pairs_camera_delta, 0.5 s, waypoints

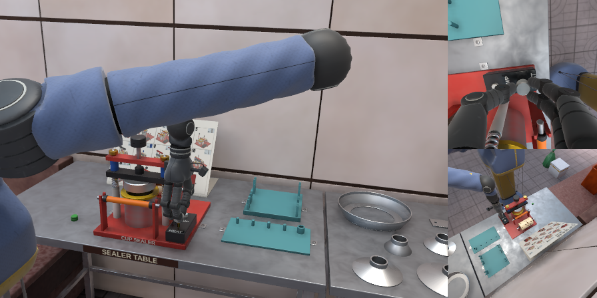R -133 188 1166, -5 96 29, -39 25 -89, 19, tips 0 -22 176, 15 19 178, -15 19 178. Base. Camera 659, 4 -95 -32

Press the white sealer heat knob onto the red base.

position x=+0 y=+12 z=+3 rotation rx=+0.9 ry=-0.3 rz=+1.0 grip=-15 thumb thumb_x=+0 thumb_y=+9 thumb_z=-3 index index_x=+0 index_y=-7 index_z=-2 middle middle_x=+0 middle_y=-7 middle_z=-2 | base forward=+0 left=+0 turn_left=+0.0
